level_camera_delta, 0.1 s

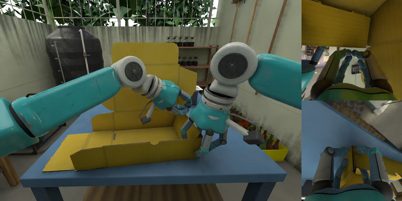R 123 238 279, -11 98 13, -96 -14 23, 32, tips 0 -23 123, 23 0 123, 0 23 123, -23 0 123. L 108 176 383, 76 55 36, -65 61 46, 3, tips 0 8 123, 9 0 124, 0 -8 123, -31 0 123. Base. Head 0 22. Camera 276, 0 38 93, 100 0 0

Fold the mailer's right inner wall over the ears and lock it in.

R500499499500500500485t500500500i500500500m500495499r506500498 L500500500500500500499t500500500i498500499m500500500r504500500 B500500500 E499500
